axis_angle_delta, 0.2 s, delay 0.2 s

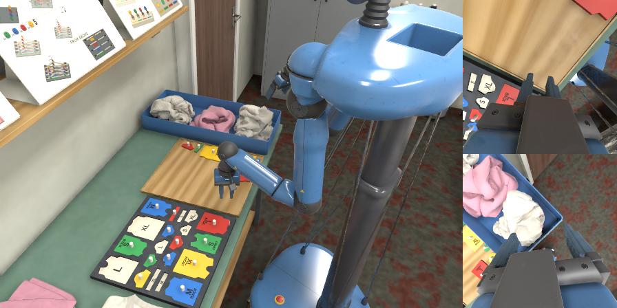R 517 -308 227, 41 -9 -91, -21 -98 0, 94. L 343 247 68, 5 -5 -100, -72 -69 0, 28. Base. Camera -355 1058 1105, 51 -60 -62, -75 -66 2

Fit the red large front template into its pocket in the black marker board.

right position: 0.0 0.0 0.0
left position: 4.3 -10.6 -0.1; rotation: -0.08 -0.05 -1.00 21.8
base: 0.0 0.0 0.0
